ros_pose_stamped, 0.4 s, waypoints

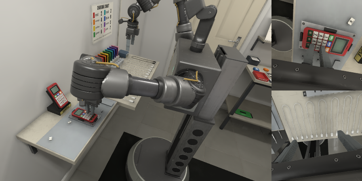R 420 -179 277, 0 0 -100, 0 -100 0, 110. L 499 250 38, 0 0 -100, 99 -11 0, 17. Base. Camera 208 790 645, 10 -80 -59, -97 -22 14
right_pose: {position: {x: 0.4200, y: -0.1789, z: 0.2769}, orientation: {x: -1.000, y: 0.000, z: -0.001, w: 0.000}}
right_gripper: {position: 0.1100}
left_pose: {position: {x: 0.4994, y: 0.2500, z: 0.0378}, orientation: {x: 0.744, y: 0.668, z: -0.001, w: 0.002}}
left_gripper: {position: 0.0166}
base: {forward: 0.0000, left: 0.0000, turn_left: 0.000}

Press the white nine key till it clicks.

right_pose: {position: {x: 0.4216, y: -0.1786, z: 0.2765}, orientation: {x: -1.000, y: 0.000, z: 0.000, w: 0.000}}
left_pose: {position: {x: 0.5013, y: 0.2532, z: 0.0469}, orientation: {x: 0.741, y: 0.672, z: -0.002, w: 0.001}}
left_gripper: {position: 0.0168}
base: {forward: 0.0001, left: 0.0000, turn_left: -0.001}
